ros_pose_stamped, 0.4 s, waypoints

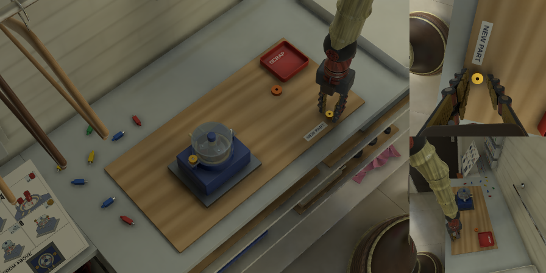R 460 30 43, -1 0 -100, 99 14 -1, 32. Camera -20 1000 1563, 39 -38 -84, -76 -64 -7
pose: {position: {x: 0.4605, y: 0.0299, z: 0.0434}, orientation: {x: -0.656, y: -0.754, z: 0.004, w: 0.003}}
gripper: {position: 0.0323}

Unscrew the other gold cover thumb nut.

pose: {position: {x: 0.4858, y: 0.0737, z: 0.1103}, orientation: {x: -0.723, y: -0.691, z: 0.002, w: 0.001}}
gripper: {position: 0.0723}
